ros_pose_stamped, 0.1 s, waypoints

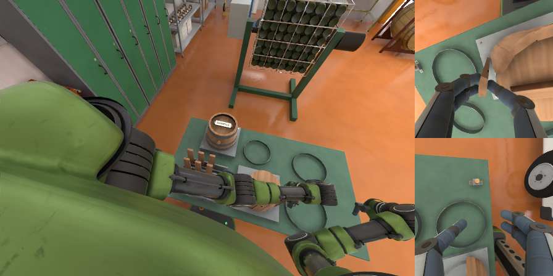R 427 -575 264, -23 -26 -94, -93 -24 30, 59, tips 0 -39 145, 12 37 146, -12 37 146. L 392 -288 202, -3 -19 -98, 15 97 -19, 8, tips 0 12 145, 12 -13 147, -12 -13 146. Base. Camera 92 30 1004, 44 25 -86, 50 -87 0
right_pose: {position: {x: 0.4274, y: -0.5753, z: 0.2644}, orientation: {x: 0.786, y: -0.592, z: -0.014, w: 0.178}}
right_gripper: {position: 0.0588}
right_thumb: {thumb_x: 0.0000, thumb_y: -0.0387, thumb_z: 0.1451}
right_index: {index_x: 0.0115, index_y: 0.0372, index_z: 0.1464}
right_middle: {middle_x: -0.0115, middle_y: 0.0372, middle_z: 0.1464}
left_pose: {position: {x: 0.3921, y: -0.2875, z: 0.2023}, orientation: {x: -0.074, y: -0.993, z: 0.096, w: 0.007}}
left_gripper: {position: 0.0081}
left_thumb: {thumb_x: 0.0000, thumb_y: 0.0123, thumb_z: 0.1450}
left_index: {index_x: 0.0115, index_y: -0.0125, index_z: 0.1466}
left_middle: {middle_x: -0.0115, middle_y: -0.0132, middle_z: 0.1462}
base: {forward: 0.0000, left: 0.0000, turn_left: 0.000}

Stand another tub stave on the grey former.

right_pose: {position: {x: 0.4276, y: -0.5758, z: 0.2640}, orientation: {x: 0.786, y: -0.592, z: -0.017, w: 0.178}}
right_gripper: {position: 0.0593}
right_thumb: {thumb_x: 0.0000, thumb_y: -0.0386, thumb_z: 0.1449}
right_index: {index_x: 0.0115, index_y: 0.0375, index_z: 0.1464}
right_middle: {middle_x: -0.0115, middle_y: 0.0375, middle_z: 0.1464}
left_pose: {position: {x: 0.3906, y: -0.2760, z: 0.1990}, orientation: {x: -0.074, y: -0.993, z: 0.096, w: 0.008}}
left_gripper: {position: 0.0000}
left_thumb: {thumb_x: 0.0000, thumb_y: 0.0007, thumb_z: 0.1394}
left_index: {index_x: 0.0115, index_y: -0.0018, index_z: 0.1426}
left_middle: {middle_x: -0.0115, middle_y: -0.0036, middle_z: 0.1422}
base: {forward: 0.0000, left: 0.0006, turn_left: 0.000}
